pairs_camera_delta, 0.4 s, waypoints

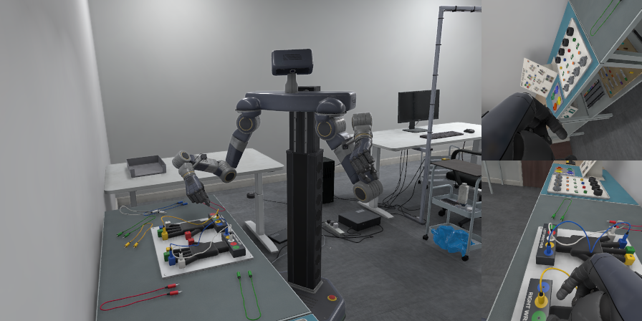R -148 187 1566, 53 81 25, 7 25 -97, 11, tips 16 29 124, 15 65 125, 7 43 74, -10 40 66, -21 39 60. L 447 58 1200, 42 85 -31, 79 -18 58, 11, tips 15 -28 125, 15 -65 125, 7 -43 74, -10 -41 66, -21 -40 59. Base. Camera 1451, -4 -97 -25

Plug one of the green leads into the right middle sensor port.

R: position x=+0 y=+0 z=+0 grip=-1 thumb thumb_x=+0 thumb_y=+0 thumb_z=+0 index index_x=+0 index_y=+0 index_z=+0 middle middle_x=+0 middle_y=+0 middle_z=+0 ring ring_x=+0 ring_y=+0 ring_z=-1 little little_x=+0 little_y=+0 little_z=+0 | L: position x=+0 y=+0 z=+0 grip=+1 thumb thumb_x=+0 thumb_y=+1 thumb_z=-1 index index_x=+0 index_y=+0 index_z=+0 middle middle_x=+0 middle_y=+0 middle_z=+0 ring ring_x=+0 ring_y=+0 ring_z=+0 little little_x=+0 little_y=+0 little_z=+0 | base forward=-2 left=+16 turn_left=-8.1
